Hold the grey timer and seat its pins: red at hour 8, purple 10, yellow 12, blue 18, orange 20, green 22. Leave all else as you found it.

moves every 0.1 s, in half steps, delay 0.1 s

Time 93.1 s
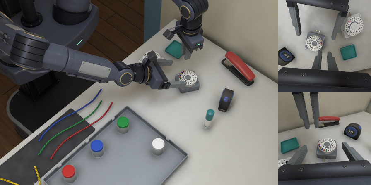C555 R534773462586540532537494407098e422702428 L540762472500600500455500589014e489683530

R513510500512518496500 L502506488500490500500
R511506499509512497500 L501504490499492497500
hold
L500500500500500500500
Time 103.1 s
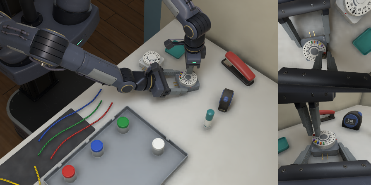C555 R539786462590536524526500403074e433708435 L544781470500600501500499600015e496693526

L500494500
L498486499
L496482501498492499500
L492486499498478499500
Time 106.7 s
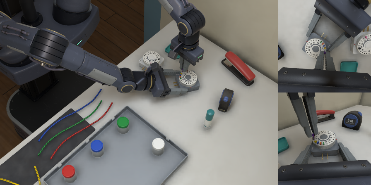C555 R539786462590536524526500403074e433708435 L539776469500600500429500571005e490688523

L504496501500522500500
L508498501500540500500
L513500500500558500500
L515498499500568500500
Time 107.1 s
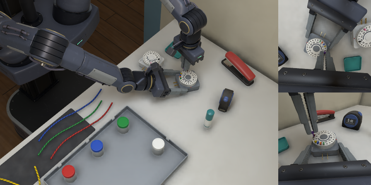C555 R539786462590536524526500403074e433708435 L540775469500600500446500584005e491688524

L515498501500572500500
L515498501500574500500
L515498499500572500500
L515500499500572500500
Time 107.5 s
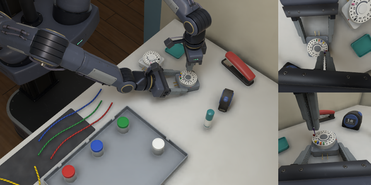C555 R539786462590536524526500403074e433708435 L544775469500600500495500600005e495691525

L515500499498572499500
L513498500498566499500
L510498501500548500500
L504502499500530500500
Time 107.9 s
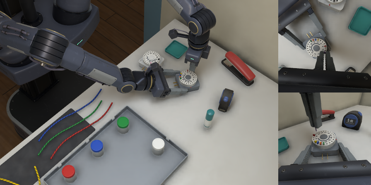C555 R539786462590536524526500403074e433708435 L547775469500600500542500591005e498695527

L502506501
L497508501501504498500
L497508501
L497504501500500500500
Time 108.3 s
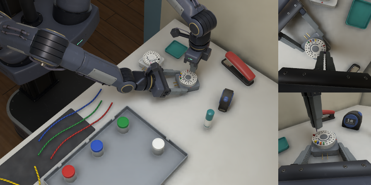C555 R539786462590536524526500403074e433708435 L548776469500600500550500586005e499696526

hold
hold
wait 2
L498498499500502500500
L498500499
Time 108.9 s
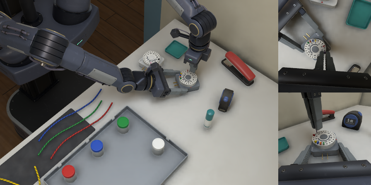C555 R539786462590536524526500403074e433708435 L548777469500600500550500587005e499696526

hold
L497500501
L497500501
L497502501
L497502501
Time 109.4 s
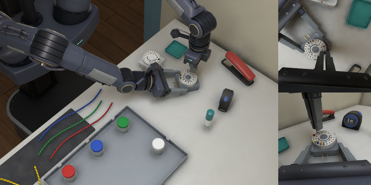C555 R539786462590536524526500403074e433708435 L548777469500600500551500586005e499697526

L497502501
hold
hold
hold
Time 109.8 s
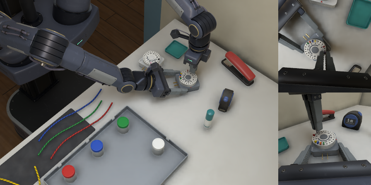C555 R539786462590536524526500403074e433708435 L548778469500600500551500586005e499697526

L497504501
L497510501
L497514501
L497516501
hold
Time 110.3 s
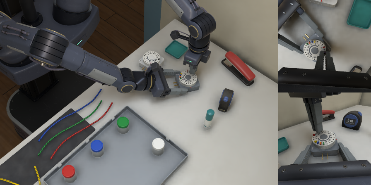C555 R539786462590536524526500403074e433708435 L548779469500600500551500586005e499697526

hold
L497502501
L497498501
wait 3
L498498499500498500510
L498498499500498500509
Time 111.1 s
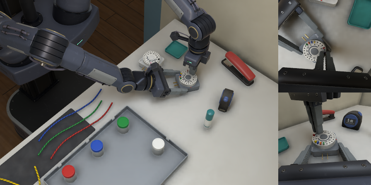C555 R539786462590536524526500403074e433708435 L548780469500600500551500586005e500697526

hold
hold
hold
hold
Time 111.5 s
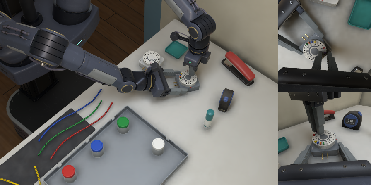C555 R539786462590536524526500403074e433708435 L548780469500600500550500587014e500698526

L499494502
L499486502
L496482501500494500500
L492486499500480500500
L489492501500460500500
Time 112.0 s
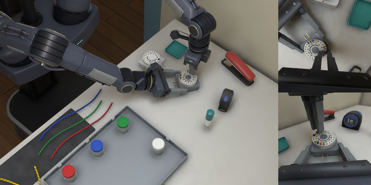C555 R539786462590536524526500403074e433708436 L547778468500600500547500588014e499697526

L485496501500442500500
L481498500500430500500
L481500500501428498500
L483500501500428500500
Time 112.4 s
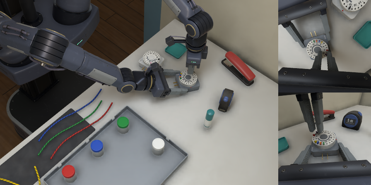C555 R539786462590536524526500403074e433708436 L545778468500600500506500600014e497694525

L482498498500426500500
L481498500500428500500
L481498500500430500500
L481500500500428500500
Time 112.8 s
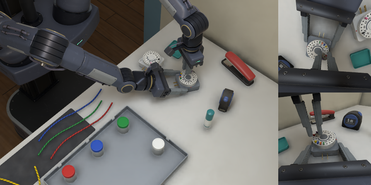C555 R539786462590536524526500403074e433708435 L541778468500600500455500589014e493691523

L483500501500426500500e488492492
L484498499500436500500e490494492
L489498501500452500500
L492502499500470500500
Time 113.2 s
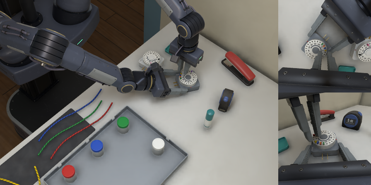C555 R539786462590536524526500403074e433708435 L538778468500600500418500558014e489689522

L496508501
L497512501
L497510501
L497506501
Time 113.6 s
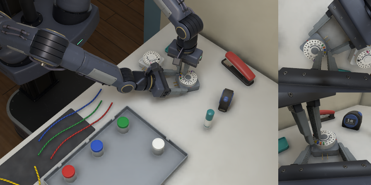C555 R539786462590536524526500403074e433708435 L538780468499600500413500550014e489689521

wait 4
L499498502
hold
hold
hold
L498498499501500498486
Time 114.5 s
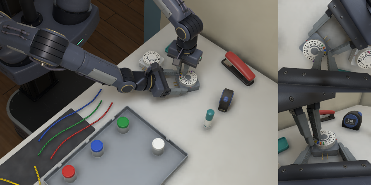C555 R539786462590536524526500403074e433708435 L538780468499600500414500550014e489689521

hold
hold
hold
hold
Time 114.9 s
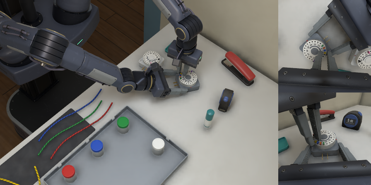C555 R539786462590536524526500403074e433708435 L538780468500600500414500550008e489689520

hold
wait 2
L499494502
L499488502
L497480501
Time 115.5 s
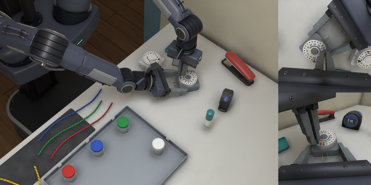C555 R539786462590536524526500403074e433708435 L538780468500600500414500550005e489689520

L497474501
L497474501
L497480501
L500490500500508500500
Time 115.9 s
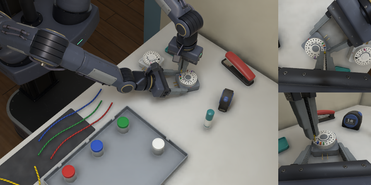C555 R539786462590536524526500403074e433708435 L538776468500600500414500550005e488687521

L503496499500522500500
L506498500499540502500
L511498499500558500500
L513500498500570500500
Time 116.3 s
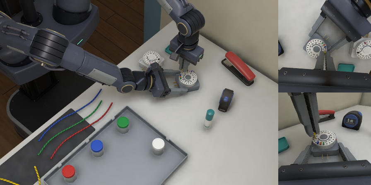C555 R539786462590536524526500403074e433708435 L539775468500600500426500567005e489688522

L511500497500572500500
L513498498500572500500
L513498498500572500500
L513500498500572500500
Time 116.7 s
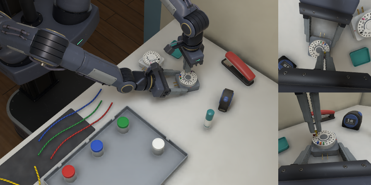C555 R539786462590536524526500403074e433708435 L542775467500600500469500595005e493691523

L513500498500574500500
L513498498500572500500
L514498496498574499500
L513500498500572500500
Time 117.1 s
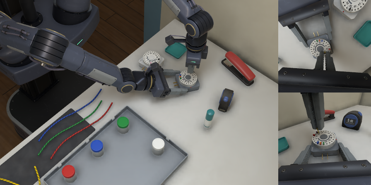C555 R539786462590536524526500403074e433708435 L545775466500600500521500598005e496694524

L513498498500572500500
L513498498500572500500
L513498498499572497500
L509500497500564500500
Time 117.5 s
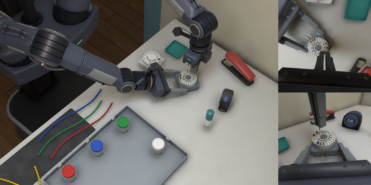C555 R539786462590536524526500403074e433708435 L548775466500600500567500574005e499698525

L507498498500550500500
L504502499500530500500
L500506500
L497508501
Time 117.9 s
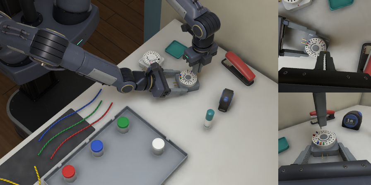C555 R539786462590536524526500403074e433708435 L550776465500600500587500550005e501700525

L497506501
hold
hold
hold
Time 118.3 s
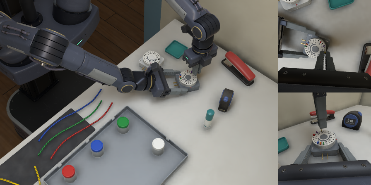C555 R539786462590536524526500403074e433708435 L550777465500600500587500550005e501701524

hold
L497500501500502500500
hold
L497500501500502500500
L497500501
hold
L499500502
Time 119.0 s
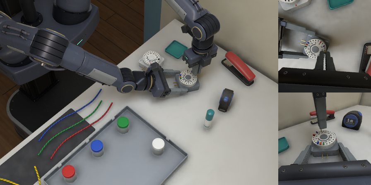C555 R539786462590536524526500403074e433708435 L550777465500600500587500548005e501701524

L497502501
L497504501
hold
hold
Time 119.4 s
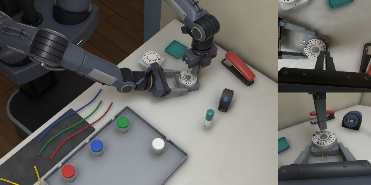C555 R539786462590536524526500403074e433708435 L550778465500600500587500549005e501701524

hold
L497504501
L497510501500498500500
L497514501
L497514501
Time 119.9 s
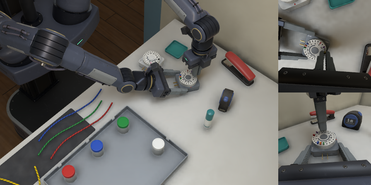C555 R539786462590536524526500403074e433708435 L550779465500600500587500549005e501702524

L497512501
hold
L497502501
L497498501
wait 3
L497498501500500500510
L497498501500500500509
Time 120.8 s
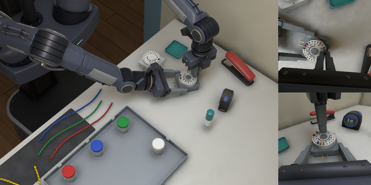C555 R539786462590536524526500403074e433708435 L550780466499600500587500549005e502702524

hold
hold
hold
hold
L498494499
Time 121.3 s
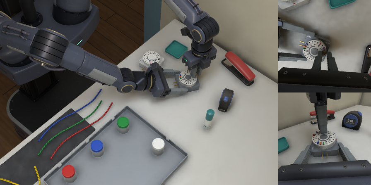C555 R539786462590536524526500403074e433708435 L550780466499600500587500549014e502702524

L498486499
L494482500499508497500
L486486504499522497500
L473492504500542500500
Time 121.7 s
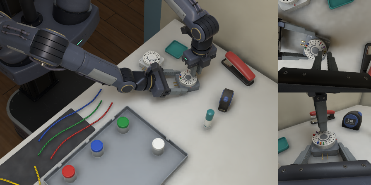C555 R539786462590536524526500403074e433708435 L549778465500600500589500546014e501701525

L463498505502558501500
L457498503500568500500e501486522
L453500503500574500500
L460498506500564500500
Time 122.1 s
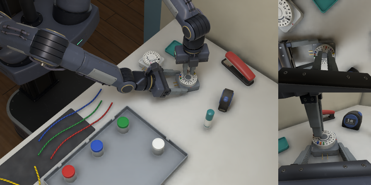C555 R539786462590536524526500403074e433708435 L542778466500600500600500504014e500697528

L470498503500548500500
L480502502500532500500
L491510501
L497512501
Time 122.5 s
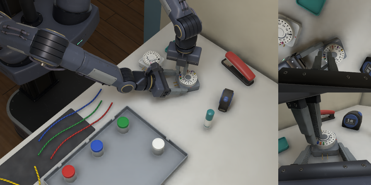C555 R539786462590536524526500403074e433708435 L536778467500600500596500473014e500694532

L499510502
L497504501
hold
hold
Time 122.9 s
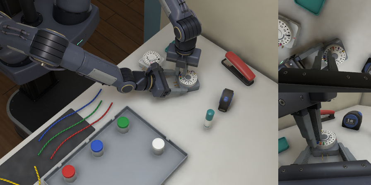C555 R539786462590536524526500403074e433708435 L536780467500600500596500473014e501695531

hold
L500498500500500500486
hold
hold
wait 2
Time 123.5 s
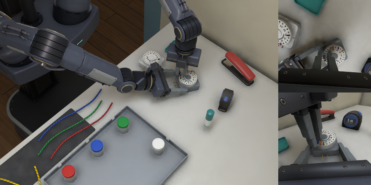C555 R539786462590536524526500403074e433708435 L537780467500600500596500473014e501695531

L497500501
L497496501
L497488501
L497480501
L498474499
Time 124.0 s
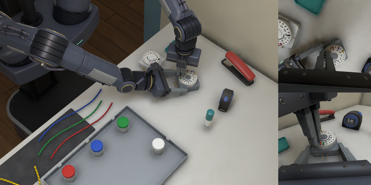C555 R539786462590536524526500403074e433708435 L536780467500600500596500473005e501695531

L498474499
L497480501
L498490499500492500500
L501496496500478500500
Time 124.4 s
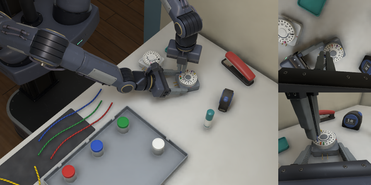C555 R539786462590536524526500403074e433708435 L536775467500600500596500473005e500693532

L504498495500460500500
L505498491500442500500
L507500492500432500500
L508498490500430500500
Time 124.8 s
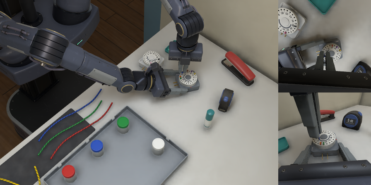C555 R539786462590536524526500403074e433708435 L537775465500600500600500500005e499693530

L508498490500428500500
L508498490500428500500
L508500490500428500500
L508498490500428500500
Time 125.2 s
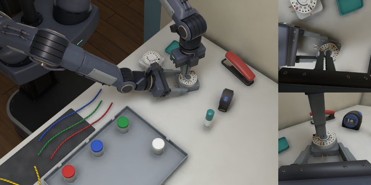C555 R539786462590536524526500403074e433708435 L539775463500600500587500550005e497695526

L508498490500428500500
L508498490501426498500
L508500490501428498500
L506500489500428500500
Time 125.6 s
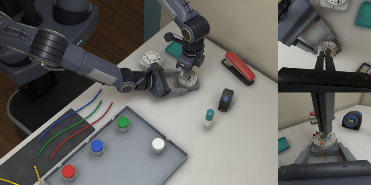C555 R539786462590536524526500403074e433708435 L542775461500600500550500587005e496696521

L508498490500428500500
L508498490498428499500
L508498490498426499500
L508498490500428500500
